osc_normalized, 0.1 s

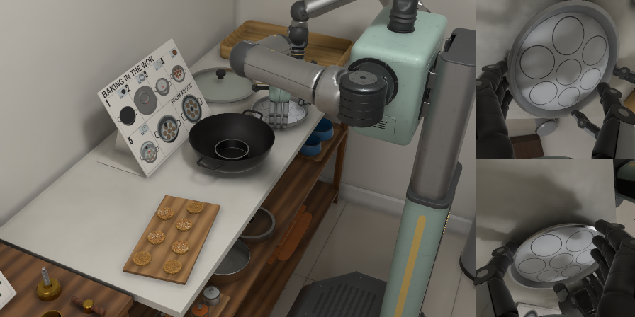R 455 -355 37, -11 27 -96, -89 39 21, 107, tips 0 -64 144, 23 60 146, 0 60 146, -23 60 146. L 460 -237 50, 13 -34 -93, 33 -87 36, 123, tips 0 69 145, 23 -69 146, 0 -71 146, -23 -69 146. Base. Camera -202 1440 1150, 35 -72 -59, -89 -45 1

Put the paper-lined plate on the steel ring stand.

[-0.001, 0.000, 0.043, 0.000, 0.000, 0.000, -0.45, 0.000, 0.007, -0.001, 0.000, 0.000, 0.000, 0.000, 0.000, 0.000, 0.000, 0.000, 0.000, 0.001, 0.001, 0.046, 0.000, 0.000, 0.000, -0.72, 0.000, 0.000, 0.000, 0.000, 0.000, 0.000, 0.000, 0.000, 0.000, 0.000, 0.000, 0.000, 0.000, 0.000, 0.000]
